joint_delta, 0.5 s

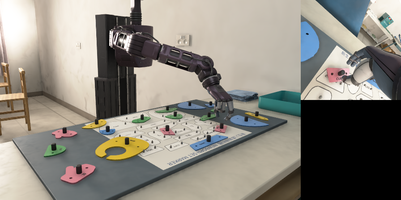R joints 85 38 -104 69 56 -55 69, 654 -248 65, 0 0 -100, 93 -36 0, 31, tips 13 17 105, 20 59 106, 5 62 105, -9 33 56, -18 32 50. Torso joints 638. Base. Camera 954 -1123 333, -57 79 -23, 81 58 0

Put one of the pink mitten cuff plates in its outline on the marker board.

R493498500497495505504488t500507499i500497499m500494499r500500498l500500499 B500500500
